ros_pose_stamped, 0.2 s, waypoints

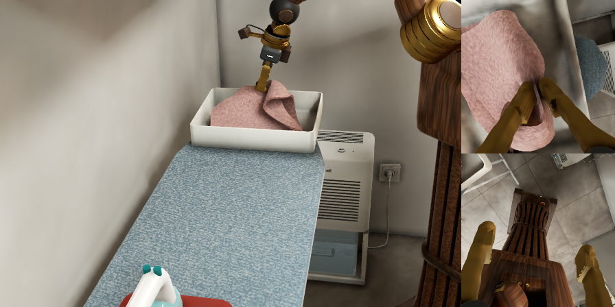R 365 15 1193, 0 0 -100, 0 -100 0, 100. L 485 337 960, 26 16 -95, 71 -70 7, 6. Camera -731 1180 1566, 75 -46 -48, -54 -84 -4
right_pose: {position: {x: 0.3647, y: 0.0145, z: 1.1926}, orientation: {x: 1.000, y: 0.000, z: -0.001, w: 0.002}}
right_gripper: {position: 0.1000}
left_pose: {position: {x: 0.4847, y: 0.3374, z: 0.9599}, orientation: {x: -0.911, y: -0.384, z: -0.151, w: 0.023}}
left_gripper: {position: 0.0059}

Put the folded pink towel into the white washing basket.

right_pose: {position: {x: 0.3646, y: 0.0146, z: 1.1925}, orientation: {x: 1.000, y: 0.000, z: 0.000, w: 0.001}}
left_pose: {position: {x: 0.4839, y: 0.3368, z: 0.9621}, orientation: {x: -0.879, y: -0.416, z: -0.223, w: 0.066}}
left_gripper: {position: 0.0043}
